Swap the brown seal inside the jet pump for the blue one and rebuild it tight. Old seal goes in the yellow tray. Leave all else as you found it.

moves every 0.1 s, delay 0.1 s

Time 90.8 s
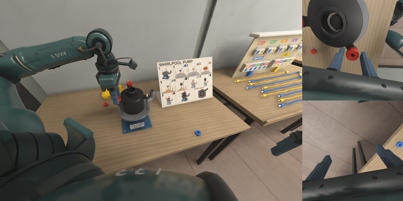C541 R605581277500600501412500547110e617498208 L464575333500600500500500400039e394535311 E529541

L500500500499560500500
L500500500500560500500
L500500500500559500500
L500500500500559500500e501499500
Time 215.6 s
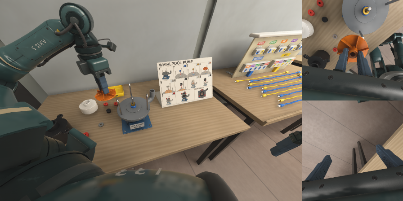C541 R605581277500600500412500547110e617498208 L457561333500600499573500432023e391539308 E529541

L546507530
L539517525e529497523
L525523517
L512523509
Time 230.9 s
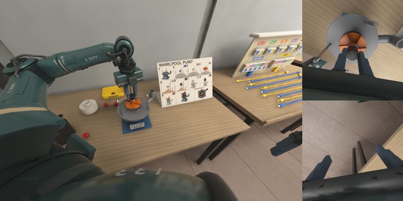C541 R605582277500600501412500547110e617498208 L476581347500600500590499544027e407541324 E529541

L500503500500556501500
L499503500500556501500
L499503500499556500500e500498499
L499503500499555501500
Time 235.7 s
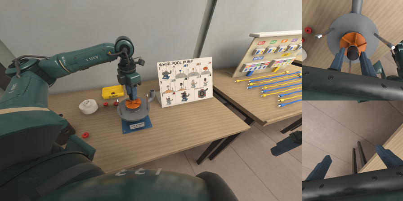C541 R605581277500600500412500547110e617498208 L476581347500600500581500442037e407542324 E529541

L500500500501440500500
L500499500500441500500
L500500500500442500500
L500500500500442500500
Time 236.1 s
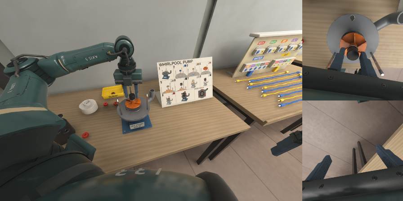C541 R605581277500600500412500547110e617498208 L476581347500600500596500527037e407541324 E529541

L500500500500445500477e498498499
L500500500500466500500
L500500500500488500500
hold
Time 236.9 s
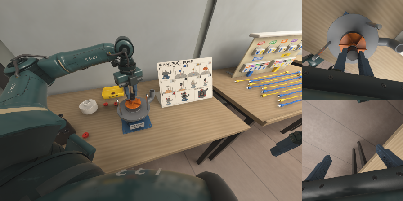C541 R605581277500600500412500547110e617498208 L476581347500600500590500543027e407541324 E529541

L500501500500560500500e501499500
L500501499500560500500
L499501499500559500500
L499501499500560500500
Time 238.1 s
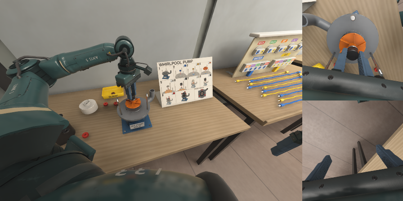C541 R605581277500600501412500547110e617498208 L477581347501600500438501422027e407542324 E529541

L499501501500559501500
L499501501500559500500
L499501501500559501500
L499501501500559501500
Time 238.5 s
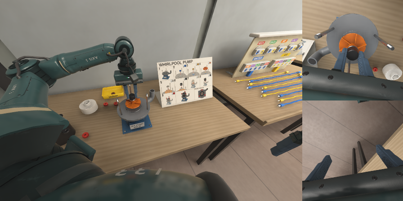C541 R605581277500600501412500547110e617498208 L476581347500600500400500499027e407542324 E529541

L499501501500560500500
L500501501500559501500
L500501501500555501500e501498500
L500501501500535500500
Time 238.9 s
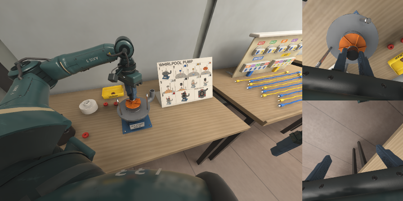C541 R605581277500600501412500547110e617498208 L476581347500600500428500569027e407543324 E529541

L500501501500512500500
hold
hold
L500501501500500500510
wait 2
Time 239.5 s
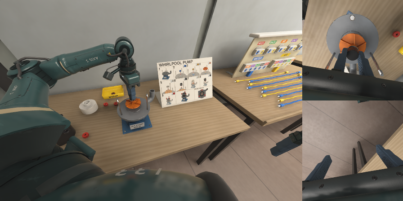C541 R605581277500600501412500547110e617498208 L476582347500600500444500583027e407543324 E529541

hold
hold
hold
L500500500
hold
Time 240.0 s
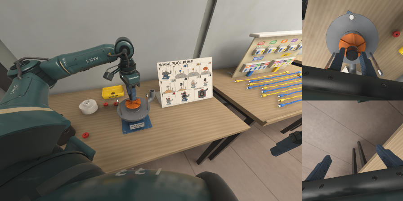C541 R605581277500600500412500547110e617498208 L476582347500600500444500583037e407543324 E529541

L500499500500495500500
L500500500501475500500
L501500500501453500500
L500500500500443500500
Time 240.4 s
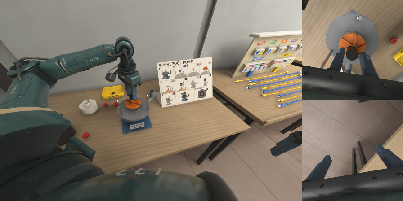C541 R605581277500600501412500547110e617498208 L476582347500600500418500557037e407543324 E529541

L500500500500442500500
L500500500500440500500e500497499
L500500500500441500500
L500500500500441500500
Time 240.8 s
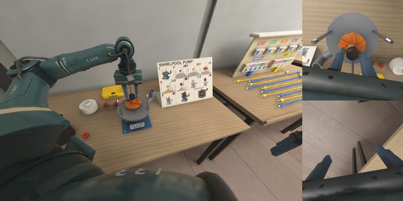C541 R605581277500600500412500547110e617498208 L476581347500600500402500483037e407542324 E529541

L500500500500441500500
L500500500501441500500
L500500500501441500500
L500500500500441500500e499497499
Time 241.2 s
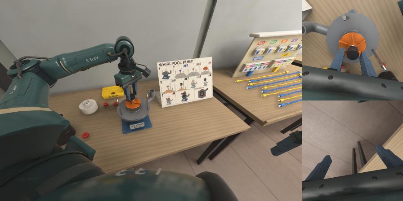C541 R605581277500600501412500547110e617498208 L476581347500600500452500412037e407542324 E529541

L500500500500441499500
L500500500501441500500
L500500500500441500500
L500500500500440500500
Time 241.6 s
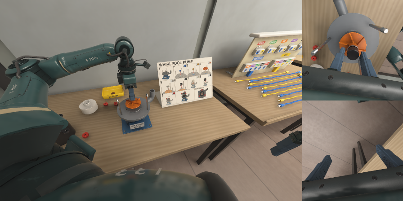C541 R605581277500600501412500547110e617498208 L476581347500600500548500412037e407542324 E529541

L500500500500440500500e499497499
L500500500501441500500
L500500500501441500500
L500500500500442500500
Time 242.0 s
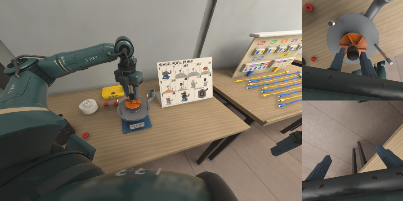C541 R605581277500600500412500547110e617498208 L476581347500600500599500483037e407541324 E529541

L500500500500441500500
L500500500500440500500e501497500
L500500500500445500477
L500500500500465500500
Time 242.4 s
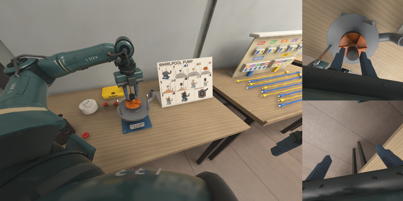C541 R605581277500600500412500547110e617498208 L476581347500600500576500565036e407541324 E529541

L500500500
hold
L500500500500504500500
L500500500500525500500
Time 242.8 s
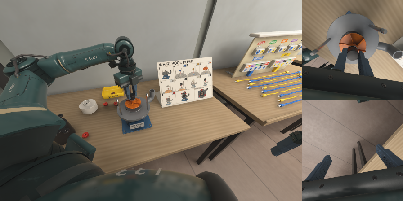C541 R605581277500600500412500547110e617498208 L476581347500600500571500571027e407541324 E529541

L500500500500547500500
L500500500500557500500
L500500500500558500500e499497499
L500500500500559500500
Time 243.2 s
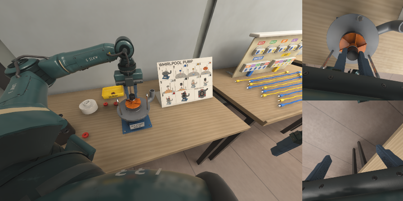C541 R605581277500600500412500547110e617498208 L476581347500600500600500500027e407541324 E529541

L499500500500559500500
L499500500500560500500
L499500500500559500500
L499500500500559501500
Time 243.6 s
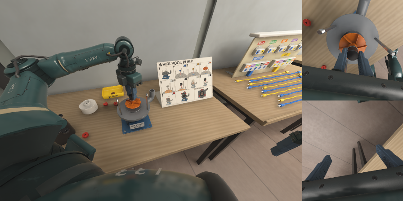C541 R605581277500600500412500547110e617498208 L476581347501600500562500422027e406541324 E529541

L499500500500559501500
L499500500499559500500e501498500
L499500500500560501500
L499500500500558501500
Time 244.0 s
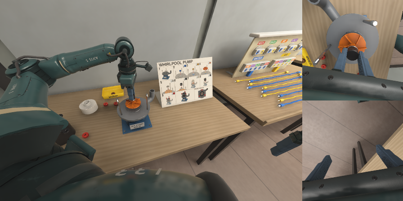C541 R605581277500600501412500547110e617498208 L477582347500600500478500402027e407542324 E529541

L499500500499559501500
L499500500500559500500
L499500501500559500500
L499500501500560501500e501499500
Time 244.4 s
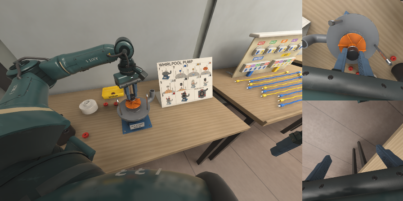C541 R605581277500600500412500547110e617498208 L476582347501600500410500456027e407543324 E529541

L499500501500559501500
L499500501500559501500
L499500501500559501500
L499500501500559501500
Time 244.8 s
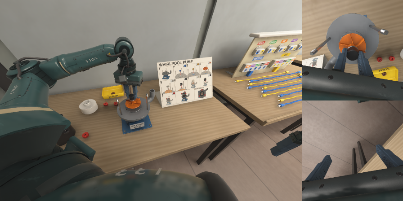C541 R605581277500600501412500547110e617498208 L476582347500600500410500543027e407543324 E529541

L500500501500555501500e501499500
L500500501500535501500
hold
hold
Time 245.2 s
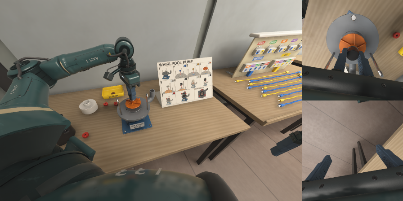C541 R605581277500600501412500547110e617498208 L476582347500600500444500583027e407543324 E529541

hold
L500500501501500500510
hold
hold
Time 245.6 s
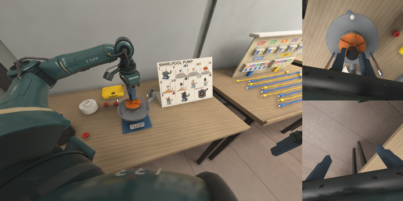C541 R605581277500600500412500547110e617498208 L476582347500600500444500583037e407543324 E529541

hold
L500500499500487500500
L500500500500463500500
L500500500500446500500
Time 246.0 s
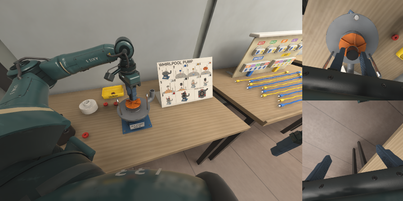C541 R605581277500600501412500547110e617498208 L476582347500600500424500565037e407543324 E529541

L500500500500442500500
L500500500500441500500e500496499
L500500500500440500500
L500500500500441500500
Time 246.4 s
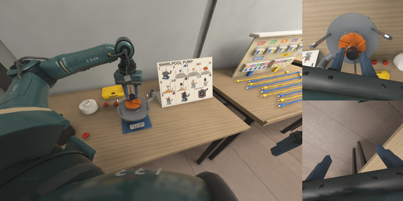C541 R605581277500600501412500547110e617498208 L476582347500600500400500494037e407543324 E529541

L500500500500440500500
L500500500500441500500
L500500500500441500500
L500500500501442500500e497497498
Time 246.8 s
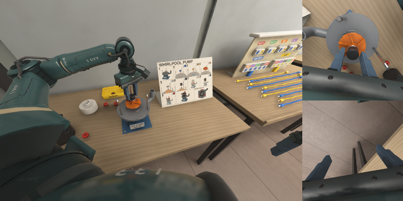C541 R605581277500600500412500547110e617498208 L476582347500600499443499418037e407542324 E529541

L500500500501442500500
L500500500500440500500
L500500500500440500500
L500500500501441500500
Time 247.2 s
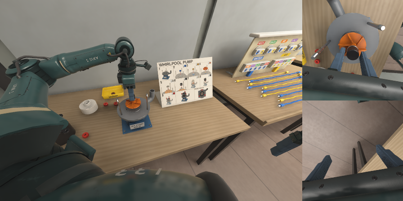C541 R605581277500600500412500547110e617498208 L476582347500600500538500408037e407542324 E529541

L500500500501441500500e499497499
L500500500500441500500
L500500500500441500500
L500500500500440500500
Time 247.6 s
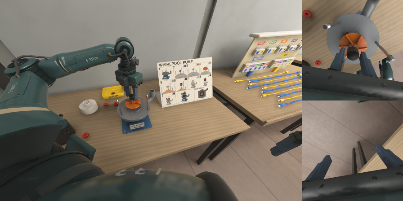C541 R605581277500600501412500547110e617498208 L476582347500600500592500461037e407541324 E529541

L500500500501441500500
L500500500501441500500e499497499
L500500500500441500500
L500500500500454500477
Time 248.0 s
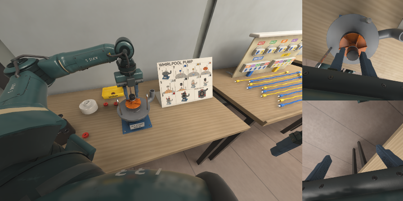C541 R605581277500600500412500547110e617498208 L476582347500600500582500557037e407541324 E529541

L500500500500478500500
hold
hold
L500500500500500500500
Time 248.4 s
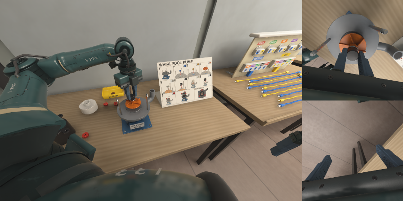C541 R605581277500600500412500547110e617498208 L476582347500600500569500572027e407541324 E529541

hold
L500500500500513500500
L500500500500537500500
L500500500500554500500
L500500499500559500500
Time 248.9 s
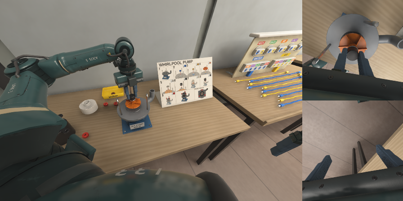C541 R605581277500600500412500547110e617498208 L476582347500600500590500543027e407541324 E529541

L500500499499559500500e499497499
L500500499499559500500
L499500499500558500500
L499500499500560500500
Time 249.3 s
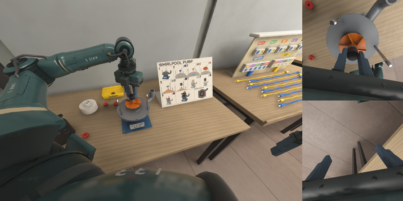C541 R605581277500600500412500547110e617498208 L477582347500600500585500447027e406541324 E529541

L499500499499560501500
L499500500499559501500
L499500500500558500500
L499500500500559500500e499499499
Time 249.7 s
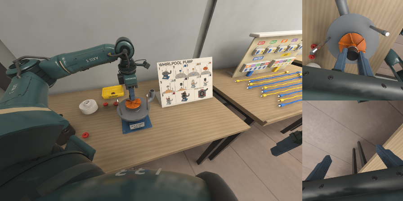C541 R605581277500600501412500547110e617498208 L477582347500600500512500401027e407542324 E529541

L499500500500560501500
L499500500500559501500
L499500500499559501500
L499500501500560500500
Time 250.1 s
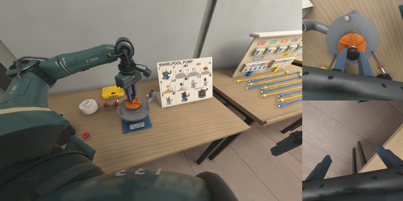C541 R605581277500600501412500547110e617498208 L477582347500600500429500429027e407543324 E529541

L499500501500559500500e500498499
L499500501500559501500
L499500501500559501500
L499500500500561501500
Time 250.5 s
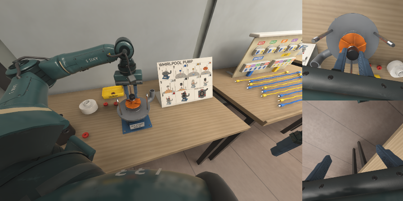C541 R605581277500600500412500547110e617498208 L476582347500600500400500509028e407542324 E529541

L499500499499561500500
L499500499499560500500
L499500500500548501500
L500500501500524500500
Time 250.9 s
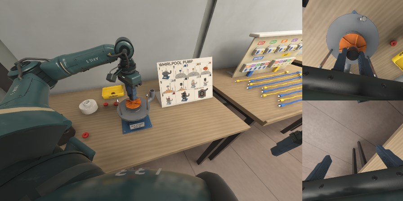C541 R605581277500600501412500547110e617498208 L476582347500600500434500575027e407543324 E529541

L500500500500507500500
hold
hold
L500500500500502500515
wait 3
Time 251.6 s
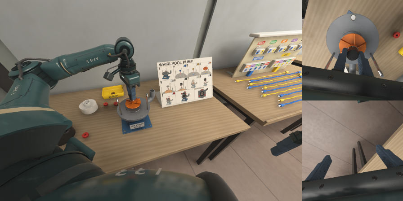C541 R605581277500600500412500547110e617498208 L476582347500600500443500582027e407544324 E529541

hold
hold
hold
hold
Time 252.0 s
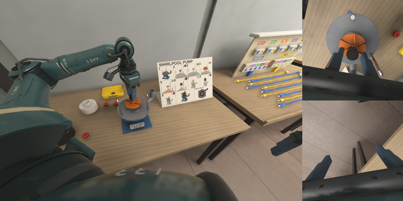C541 R605581277500600500412500547110e617498208 L476582347500600500444500583042e407544324 E529541

L499494501500498500522e500495499
L498483501500496500500e501490500
L487481504500489500500e494492495
L470489510501478500500
